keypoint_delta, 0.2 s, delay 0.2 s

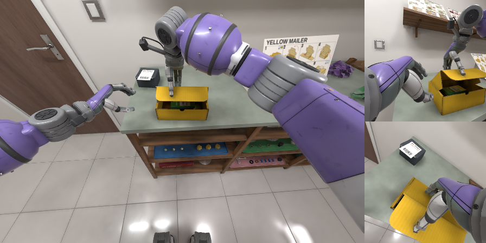R -40 303 433, -1 96 -28, 1 28 96, 93, tips 15 -7 124, 21 101 126, 3 101 125, -13 102 122. L -196 306 362, 68 61 41, 3 53 -85, 49, tips 15 -15 124, 21 -79 125, 4 -79 125, -12 -79 122. Base. Head 0 50. Camera 1316, 0 77 64, 100 0 0

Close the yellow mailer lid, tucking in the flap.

R500500500500502504500500495t500501500m500500500r500500500 L500489517478525474498519493t500506500i500494500m500495500r500494500 B500500500
